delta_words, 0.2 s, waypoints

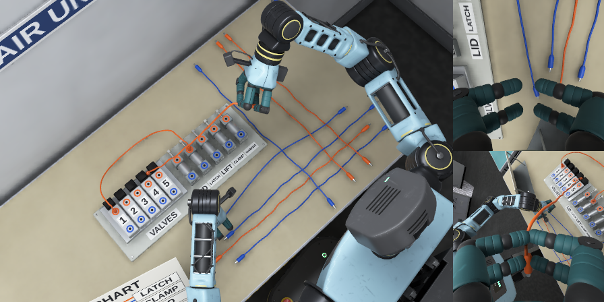R -9 1184 506, -35 75 -56, -15 54 83, 0, tips 19 -5 107, 19 6 109, -19 9 107, -19 -10 107. L -111 1610 348, 1 100 1, 66 0 -75, 13, tips 19 15 109, 19 -15 109, -19 -15 109, -19 14 109. Base. Camera 1703, -4 94 33, 100 4 0

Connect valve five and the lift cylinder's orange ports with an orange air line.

R right 47 up 37 near 49 tipaway 1 cw 1t500511490i500482481m500484485r500517485 L right 0 open 1t500501500i500500500m500500499r500500500 B500500500
